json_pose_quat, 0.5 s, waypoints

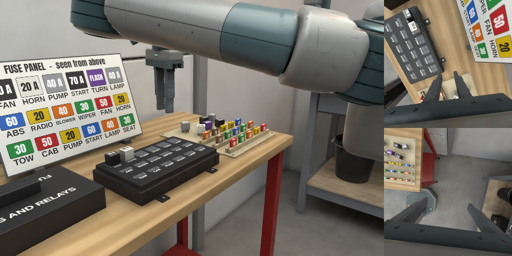R 412 -440 1155, 0 0 -100, 0 -100 0, 128. L 607 144 990, -1 0 -100, 98 -20 -1, 36. Base. Camera -34 766 1212, 62 -72 -31, -76 -65 1
{"right": {"position": [0.412, -0.440, 1.155], "rotation": [0.000, -1.000, 0.000, 0.001], "gripper": 0.128}, "left": {"position": [0.607, 0.144, 0.990], "rotation": [0.002, -0.775, -0.632, 0.003], "gripper": 0.036}, "base": [0.000, 0.000, 0.000]}

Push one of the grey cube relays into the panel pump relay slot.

{"right": {"position": [0.412, -0.441, 1.155], "rotation": [0.001, -1.000, 0.000, 0.002]}, "left": {"position": [0.651, 0.004, 0.928], "rotation": [0.000, -0.874, -0.486, 0.000]}}
